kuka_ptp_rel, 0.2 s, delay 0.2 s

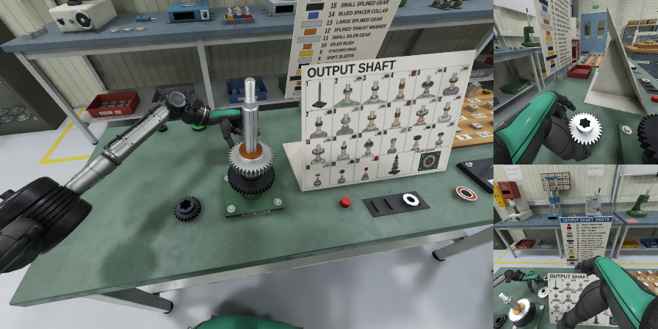R joints 125 69 -61 93 -71 86 -132, 502 -258 461, 0 61 -79, 100 0 0, 96, tips 15 -12 123, 21 106 124, 4 106 125, -13 107 122, -28 104 102. L joints 66 32 -47 70 103 -60 -17, 624 66 47, -28 -57 -78, -77 62 -18, 49, tips 15 -3 124, 15 -91 126, 6 -43 74, -10 -40 66, -21 -39 60. Torso joints 155. Base. Camera 192 10 431, 66 9 -75, 11 -99 -3

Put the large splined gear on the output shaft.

L: PTP_REL {A1 -1.24, A2 -0.51, A3 -0.24, A4 0.32, A5 -0.63, A6 1.18, A7 -0.29}
L: GRIP(53.4)
